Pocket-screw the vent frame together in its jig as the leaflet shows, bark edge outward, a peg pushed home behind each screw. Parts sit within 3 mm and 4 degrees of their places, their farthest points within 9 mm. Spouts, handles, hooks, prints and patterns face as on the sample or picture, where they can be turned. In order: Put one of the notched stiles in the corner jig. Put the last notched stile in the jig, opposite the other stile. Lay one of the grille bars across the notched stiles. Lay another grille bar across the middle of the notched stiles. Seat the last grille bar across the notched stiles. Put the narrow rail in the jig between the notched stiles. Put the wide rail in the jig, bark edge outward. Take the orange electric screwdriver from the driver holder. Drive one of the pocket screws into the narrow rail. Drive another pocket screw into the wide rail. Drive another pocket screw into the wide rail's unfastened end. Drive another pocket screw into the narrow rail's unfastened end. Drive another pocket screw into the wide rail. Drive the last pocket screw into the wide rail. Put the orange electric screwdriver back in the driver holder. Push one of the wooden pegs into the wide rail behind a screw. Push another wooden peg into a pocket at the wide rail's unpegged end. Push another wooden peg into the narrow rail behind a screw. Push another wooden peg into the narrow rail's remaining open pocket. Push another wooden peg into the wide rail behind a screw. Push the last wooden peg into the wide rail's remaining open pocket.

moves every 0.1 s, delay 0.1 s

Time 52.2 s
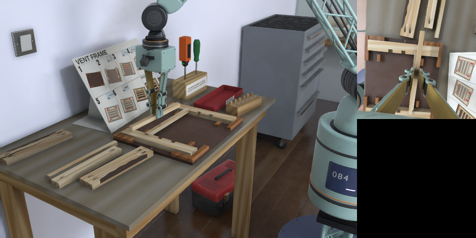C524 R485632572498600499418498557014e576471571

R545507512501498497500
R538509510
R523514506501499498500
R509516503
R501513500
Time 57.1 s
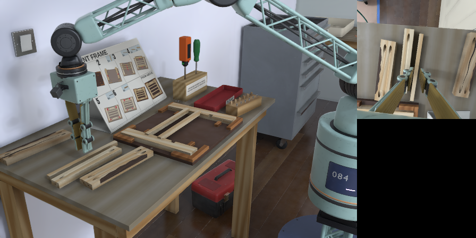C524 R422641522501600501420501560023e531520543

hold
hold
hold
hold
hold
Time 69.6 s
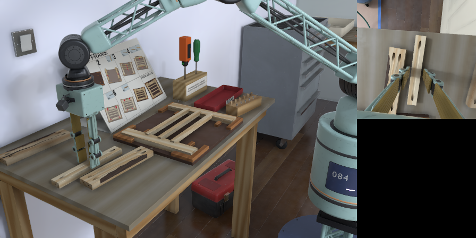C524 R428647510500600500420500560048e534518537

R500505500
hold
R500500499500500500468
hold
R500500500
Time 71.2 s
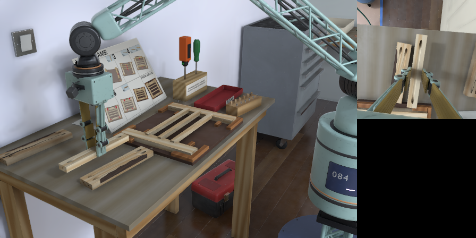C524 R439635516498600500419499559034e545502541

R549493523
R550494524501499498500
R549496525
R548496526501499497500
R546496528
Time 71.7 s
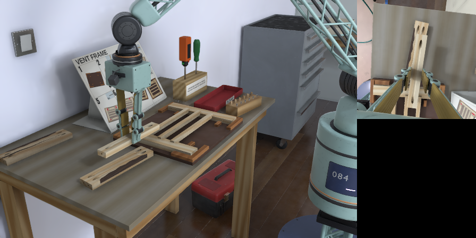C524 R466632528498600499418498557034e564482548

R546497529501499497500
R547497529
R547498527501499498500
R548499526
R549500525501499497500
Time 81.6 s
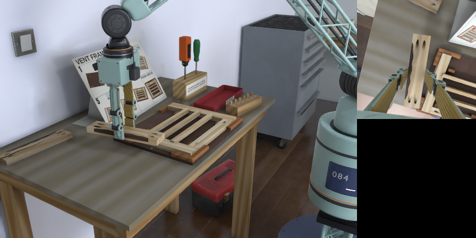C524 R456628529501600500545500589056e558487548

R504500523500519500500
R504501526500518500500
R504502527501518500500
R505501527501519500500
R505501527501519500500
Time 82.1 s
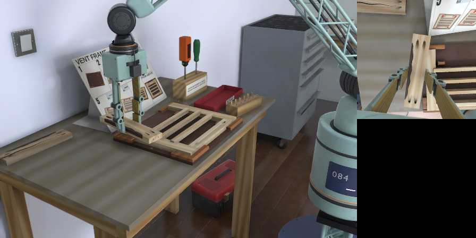C524 R459629542500600500574500568056e560484556

R506500528501519500500
R506501527500519499500
R506500526500519499500
R507501527501518500500
R508501526501518500500
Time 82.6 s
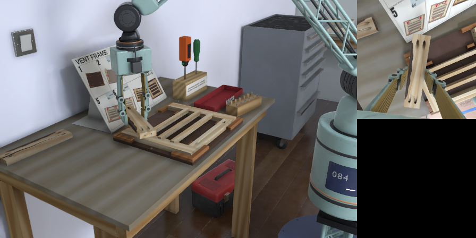C524 R462629557500600499593500537056e562482563

R508501526501519500500
R508501526501519499500
R508501526501519500500
R508502525500518500500
R510502525500519500500
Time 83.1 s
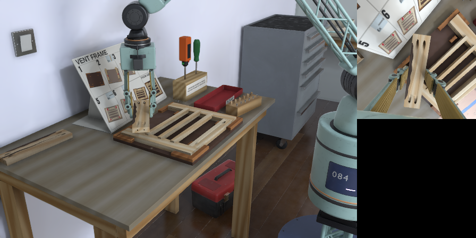C524 R467631573499600499600501498056e565479571

R510502526501519499500
R510502525501519499500
R510504524501518499500
R511504524501518500500
R511504524501519500500
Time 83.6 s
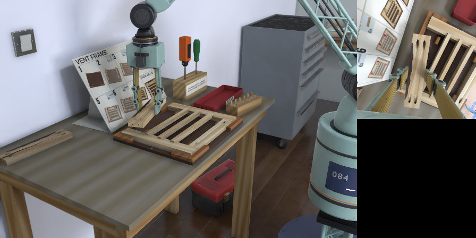C524 R472632585500600500594500466056e567478578

R511506521500517500500
R509508518500514500500
R506512511501509499500
R503515505
R500511501
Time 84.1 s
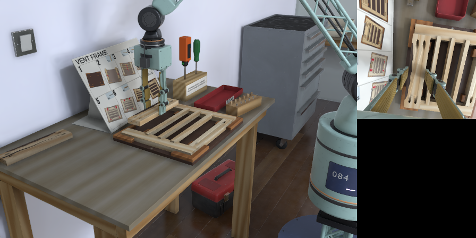C524 R476638593500600500584500446056e567478582

R500504500
hold
hold
R500500500500501500500
R500500500
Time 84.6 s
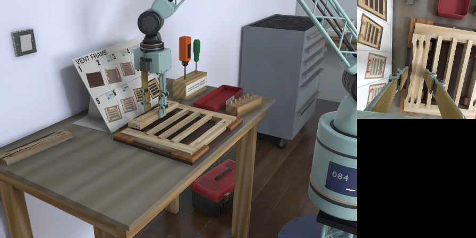C524 R476639593500600500584500446056e566479582

hold
hold
R500503501
R500506501499500501500
R500508501
R500508501
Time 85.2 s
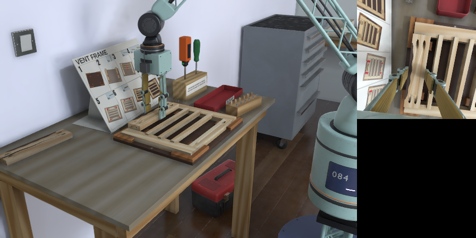C524 R476642593499600499584500446056e565480582

R500509500
R500509500
R500509500
R500508500
R500504500
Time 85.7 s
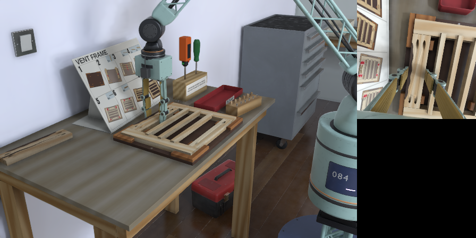C524 R476646593499600500584500446057e563481583

hold
hold
R500502500
R500501500500500500510
R500500500500500500508
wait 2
R500498500
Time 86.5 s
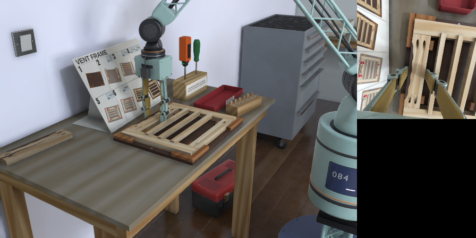C524 R476646593499600499584500446065e563481583

R500488500
R500476501501500499500
R501465505502500498500
R502462511504500496500
R505460522508499493500
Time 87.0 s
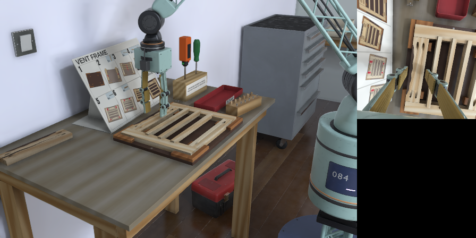C524 R477635594501600501584500446065e569476582

R507462530512499491500
R510466537514499490500
R512469540514499490500
R513471542513498491500
R514471541513498491500
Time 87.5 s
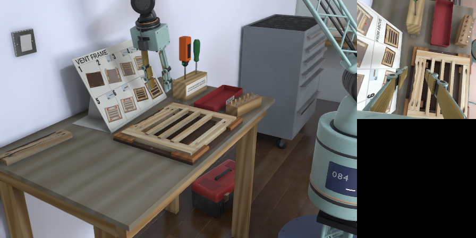C524 R482614614516596523585498448065e571475582

R514469541514499491500
R513468539514500491500
R513467538514500491500
R512467538514500492500
R513466537514501492500
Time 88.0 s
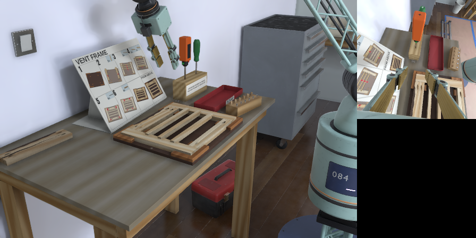C524 R489598633527587541586498448065e572474584

R514465537514501493500
R514467535514501493500
R514471533513502494500
R511484527510502495500
R511497521507501496500
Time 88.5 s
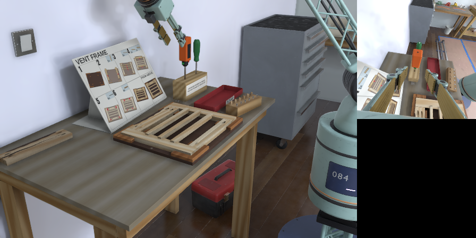C524 R497580653537574557584500445065e573474586

R508508515
R507511511
R505508507
R502503503
hold
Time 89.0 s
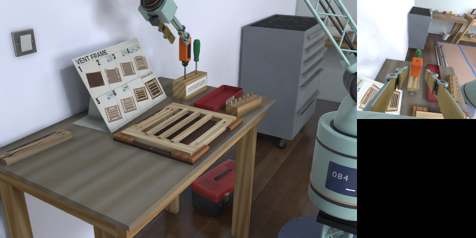C524 R500584658539571559584500445065e573474588

hold
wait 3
R505508507
R509516514
R511520518
R510519517
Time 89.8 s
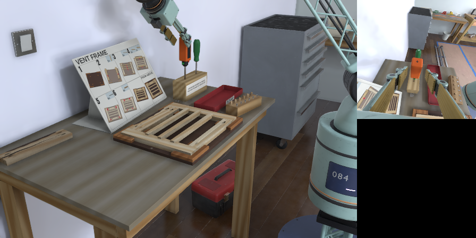C524 R503589662539571559584500445065e572475591

R511518517
R509516515
R505510508
R502504503
hold
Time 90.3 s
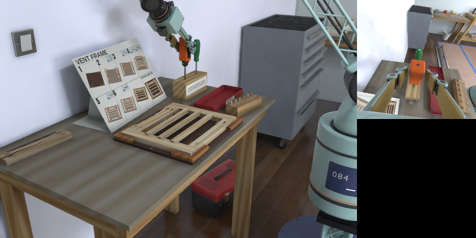C524 R507596669539571559584500445065e572476594

R500500501500500500460
R500500501500500500460
R500500500500500500460
R500500499500500500460
R499500500500500500460
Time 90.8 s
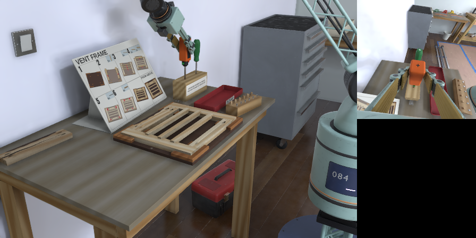C524 R507596669539571559584500445041e572476594

R500500500500500500490
R500501500500500500490
R500501500500500500490
hold
hold
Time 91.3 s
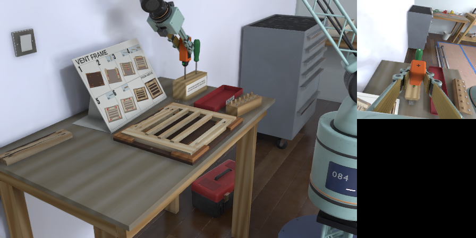C524 R507596669539570559584500445041e572476594

hold
hold
hold
hold
hold
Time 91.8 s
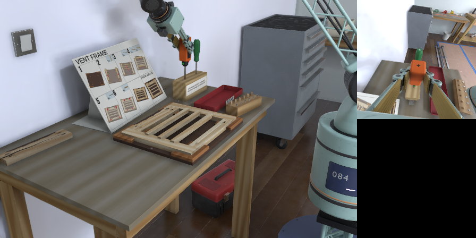C524 R507596669539570559584500445041e572476594

hold
hold
hold
hold
hold
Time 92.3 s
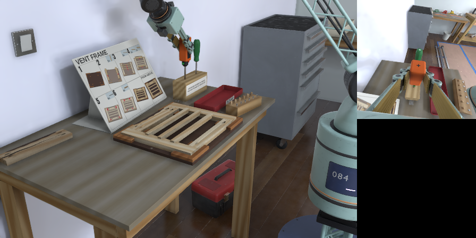C524 R507596669539570559584500445041e572476594

hold
hold
hold
hold
hold
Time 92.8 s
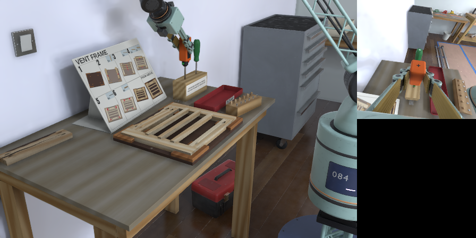C524 R507596669539570559584500445041e572476594

R500488500
R501475500
R501466500
R500464501
R500465500500500500500
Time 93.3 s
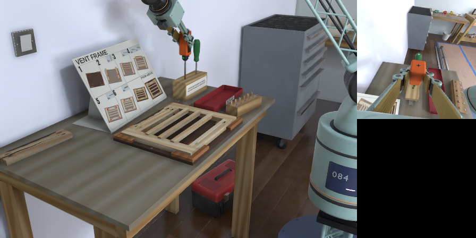C524 R507586670539571559584500445041e577472593

R501465500
R502465500
R507466498
R523472493501501500500
R540479487
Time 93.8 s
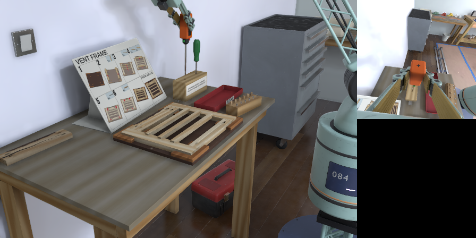C524 R510568669539571559584500445041e587466591

R551487484500501501500
R553493483499502500500
R553498483498504499500
R552502482498506499500
R552505481498507499500
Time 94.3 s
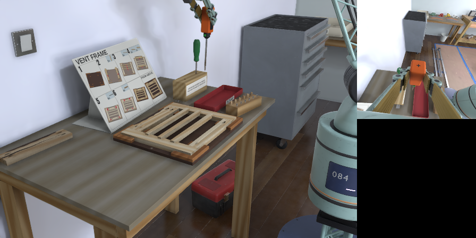C524 R540564659539571558582502443041e611454584

R552508480499508498500
R551511480499509498500
R550512480499509498500
R551512480499509498500
R551512481499509498500
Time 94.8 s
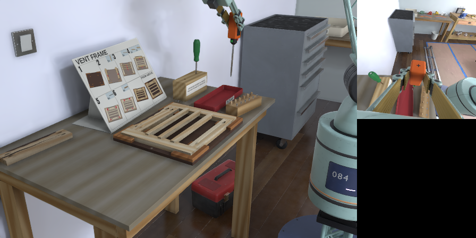C524 R565569650545571554575502434041e626448580

R547514482499508498500
R542516484499508498500
R528516489
R514516494499503498500
R504516497
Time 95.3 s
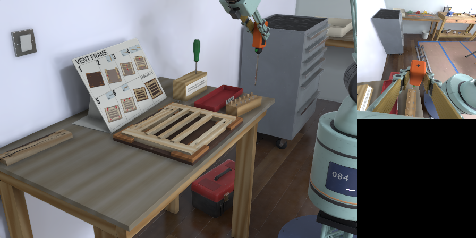C524 R586577642552570550568501427041e632447578

R500515499
R500509500
R499504500
hold
hold
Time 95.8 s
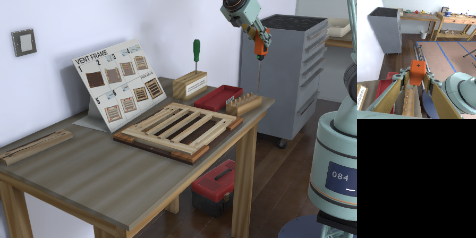C524 R586583642553569548567500426041e628448579

hold
hold
hold
R500502499
R499505499
R499505500
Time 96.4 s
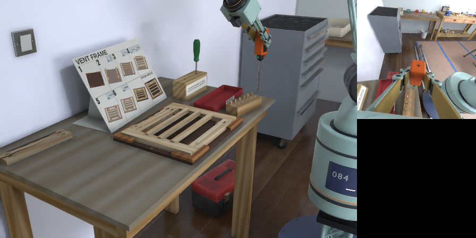C524 R586584642553569548567500426041e628448579

R499504500
R500504500
R500504499
hold
hold
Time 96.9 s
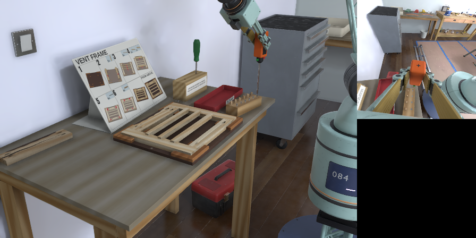C524 R586585641553569548567500426041e626448580

hold
hold
hold
hold
R500495500
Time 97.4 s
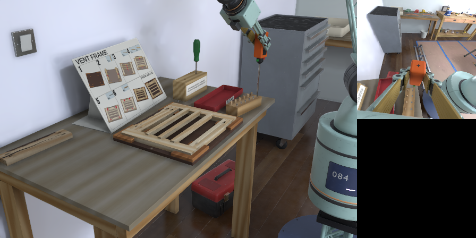C524 R586586641553569548567500426041e626448580

R500489501
R500483500
R500479500
R500478500
R500481500
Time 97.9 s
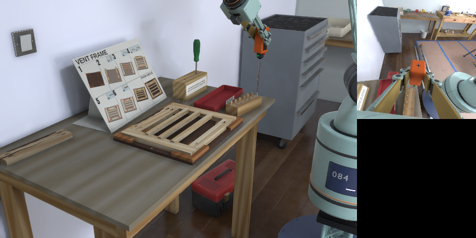C524 R586577641553570548567500426041e633447578

R500488500
R500494500
hold
hold
hold
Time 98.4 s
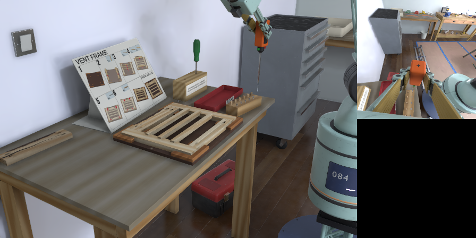C524 R586574641553569548567500426041e634446578

R496496495495501502500
R493492490491501505500
R490493486487502508500
R488496483485502510500
R485500483484501510500
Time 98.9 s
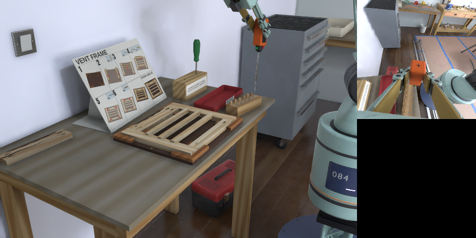C524 R582572637548580536566494425041e641445578

R484504482484500510500
R483509482484500510500
R484514480484500511500
R484522480483501511500
R486529480483501510500
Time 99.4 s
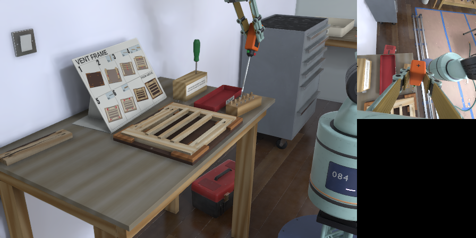C524 R574577627532594510568484428041e644445579

R486535480483501510500
R488538479483502511500
R488540480483503511500
R487540481483502511500
R486539481484501511500
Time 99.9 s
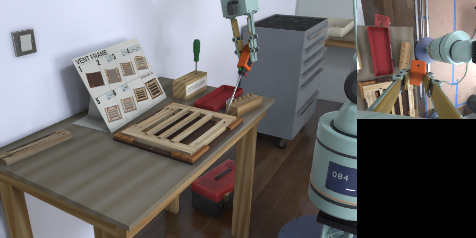C524 R567598616515596478569474433041e636447588

R485539481484501511500
R485541480484501511500
R485542480484502510500
R487538481487502508500
R488532482490502506500
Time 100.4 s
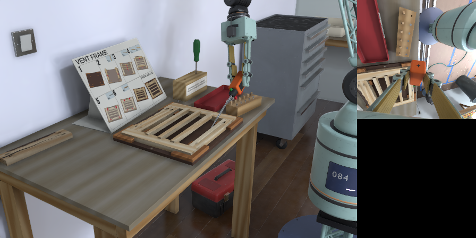C524 R559620605498587450574468440041e618455606

R490520483495501503500
R491511485
R491504485
R491503486
R495501491
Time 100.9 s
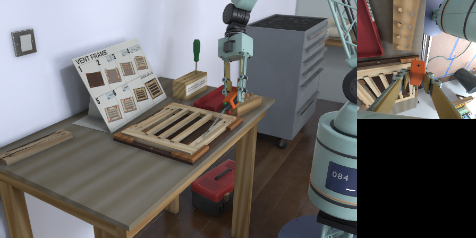C524 R553629596495584446574467442041e610458607

R498500497
hold
hold
R500499500
hold
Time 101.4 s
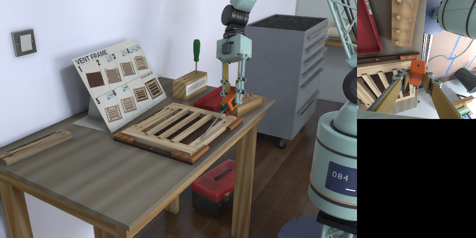C524 R552629595494583445574467442041e609458607

hold
R496501494
R492503487
R491504484
R491503485
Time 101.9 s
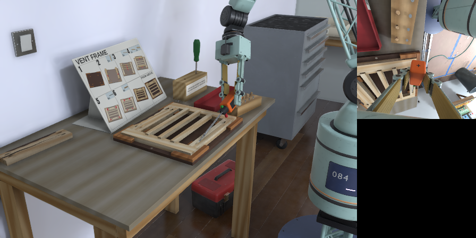C524 R550631591495584445574467442041e606459606

R493503489
R495502491
R495501493
R495501493
R495502493
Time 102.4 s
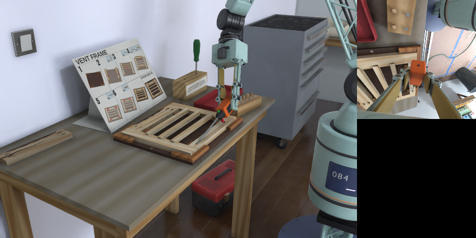C524 R546632585494583445574467442041e603460603

R496502493
R496501494499501501500
R497501495
R497501495
hold
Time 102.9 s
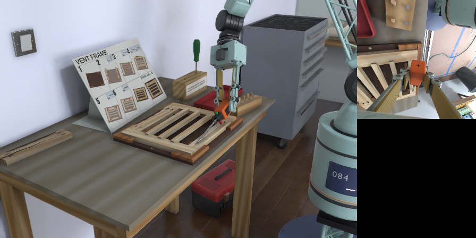C524 R545633583494583445574467442041e603460603

R497502495
R496502494
hold
hold
hold
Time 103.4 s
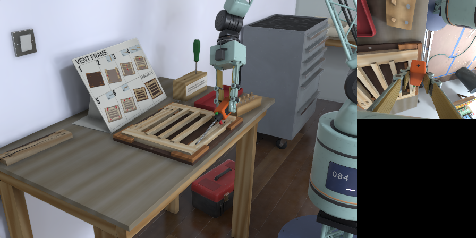C524 R545633583494584445574467442041e602460602

R496502494
hold
R496502494
hold
R497502494
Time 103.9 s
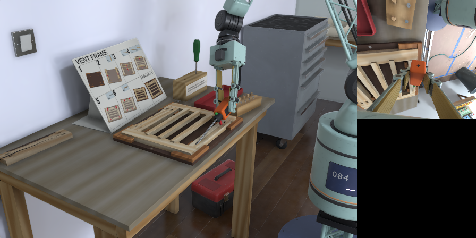C524 R545633583494584445575467442041e602460602

R497502494
R496502494
R496502494
hold
R497502494
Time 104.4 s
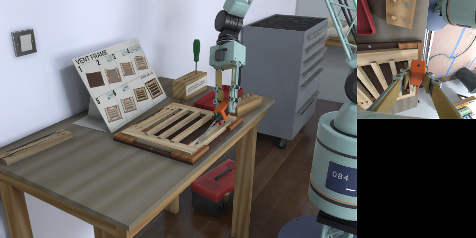C524 R545633582494584445575467442041e602460602

R496502494
hold
R496502494
R497502493
hold
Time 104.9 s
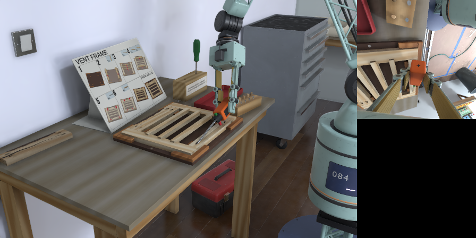C524 R544633582494584445575468442041e602460602

hold
R496502494
hold
R496502494
hold
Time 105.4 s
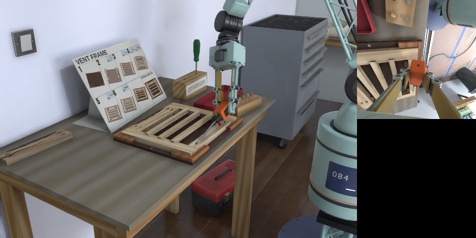C524 R544634582494584445575468442041e602460602

R496502493
R496502492
R496502492
hold
R496503493
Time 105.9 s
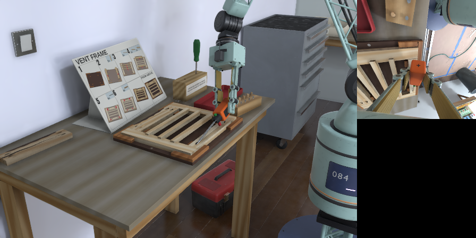C524 R544633581494584446575468442041e602460602

hold
hold
R499500498
R502498503
R506496510499501499500
